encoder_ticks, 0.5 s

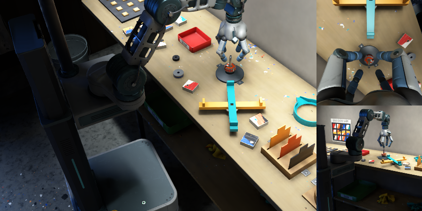R joints 72 -77 30 78 0 72 -103, 557 -113 962, 0 0 -100, -32 95 0, 60, tips 0 -39 157, 40 0 157, 0 40 157, -40 0 157. Torso joints 559. Base. Camera -104 -1188 1961, 21 67 -71, 92 -38 -9
2864,1168,2392,2936,2046,2863,875,60,0,-39,157,40,0,157,0,40,157,-40,0,157,559,0,0,2048

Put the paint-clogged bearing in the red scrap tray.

2838,1156,2437,2902,2042,2849,916,60,0,-39,157,40,0,157,0,39,157,-39,0,157,558,0,0,2048
